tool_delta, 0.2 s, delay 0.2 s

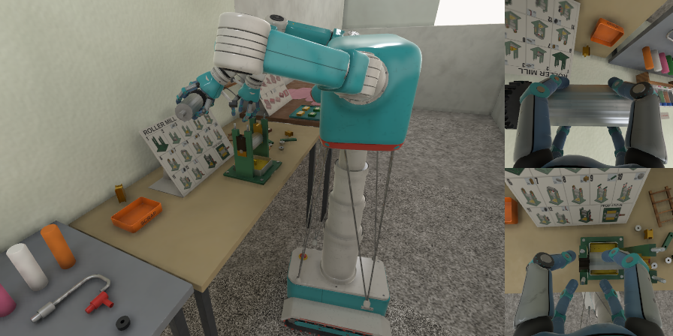R -59 336 1020, -37 91 20, 90 30 30, 53, tips 0 -34 123, 33 0 123, 0 33 123, -33 0 123. L -209 239 839, -77 64 7, 38 55 -75, 73, tips 0 44 123, 45 0 123, 0 -42 123, -43 0 123. Base. Camera 619, -3 49 87, 100 6 0

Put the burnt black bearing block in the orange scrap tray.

R487499517502500497501t500500500i500500500m500500500r500500500 L500498497500500500485t501479495i464501488m510532489r525501494 B500500500
